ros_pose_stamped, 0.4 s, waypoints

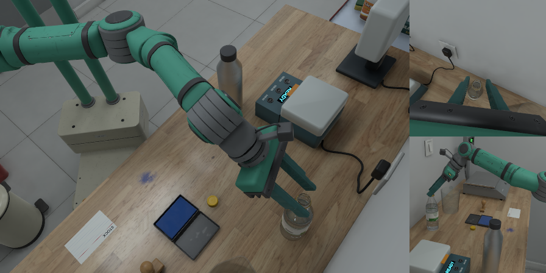R 500 785 217, 29 58 -76, 89 -45 0, 48. Camera 733 635 862, -54 -5 -84, 8 99 -11
pose: {position: {x: 0.4998, y: 0.7848, z: 0.2173}, orientation: {x: -0.800, y: -0.492, z: -0.292, w: 0.180}}
gripper: {position: 0.0482}

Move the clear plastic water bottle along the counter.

pose: {position: {x: 0.4981, y: 0.7859, z: 0.2172}, orientation: {x: -0.800, y: -0.492, z: -0.292, w: 0.180}}
gripper: {position: 0.0382}
